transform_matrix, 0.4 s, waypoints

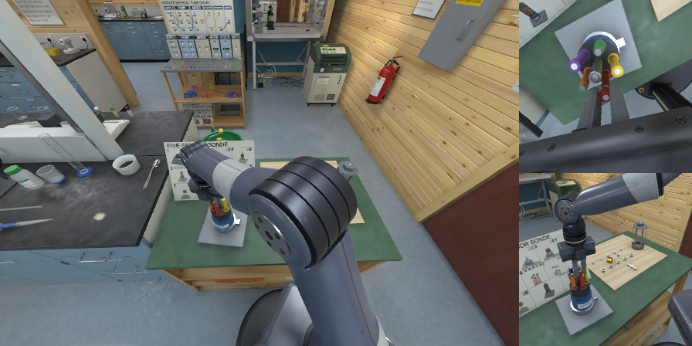R 198 513 240, 0 0 -100, 33 -94 0, 15. Base. Head 33 49. Camera 6 198 774, 56 36 -75, 54 -84 0
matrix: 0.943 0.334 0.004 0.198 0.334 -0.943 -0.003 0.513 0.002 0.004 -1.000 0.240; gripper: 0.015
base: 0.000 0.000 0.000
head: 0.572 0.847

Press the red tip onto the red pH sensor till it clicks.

matrix: 0.943 0.334 0.003 0.198 0.334 -0.943 -0.004 0.513 0.002 0.005 -1.000 0.230; gripper: 0.000
head: 0.570 0.847
